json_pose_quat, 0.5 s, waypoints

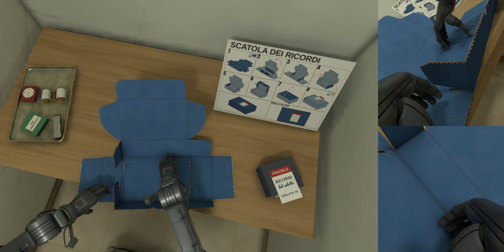R 620 -86 794, 2 1 -100, 88 48 2, 70, tips 13 -2 104, 18 81 105, 3 81 105, -10 81 102, -24 81 89. L 458 110 821, 14 -7 -99, -89 43 -16, 75, tips 12 4 104, 17 -83 105, 4 -83 105, -11 -83 103, -23 -82 89. Base. Camera 495 -219 1769, 32 10 -94, 27 -96 -1
{"right": {"position": [0.620, -0.086, 0.794], "rotation": [0.005, 0.511, 0.859, 0.006], "gripper": 0.070, "thumb": [0.013, -0.002, 0.104], "index": [0.018, 0.081, 0.105], "middle": [0.003, 0.081, 0.105], "ring": [-0.010, 0.081, 0.102], "little": [-0.024, 0.081, 0.089]}, "left": {"position": [0.458, 0.110, 0.821], "rotation": [0.042, -0.530, 0.844, -0.070], "gripper": 0.075, "thumb": [0.012, 0.004, 0.104], "index": [0.017, -0.083, 0.105], "middle": [0.004, -0.083, 0.105], "ring": [-0.011, -0.083, 0.103], "little": [-0.023, -0.082, 0.089]}, "base": [0.000, 0.000, 0.000]}

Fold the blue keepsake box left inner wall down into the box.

{"right": {"position": [0.619, -0.086, 0.789], "rotation": [0.004, 0.512, 0.859, 0.006], "gripper": 0.072, "thumb": [0.014, -0.003, 0.104], "middle": [0.003, 0.082, 0.106], "ring": [-0.010, 0.082, 0.102]}, "left": {"position": [0.428, 0.178, 0.817], "rotation": [0.045, -0.482, 0.871, -0.081], "index": [0.018, -0.083, 0.106], "middle": [0.003, -0.084, 0.105], "ring": [-0.011, -0.083, 0.102], "little": [-0.023, -0.083, 0.088]}, "base": [0.000, 0.000, 0.001]}
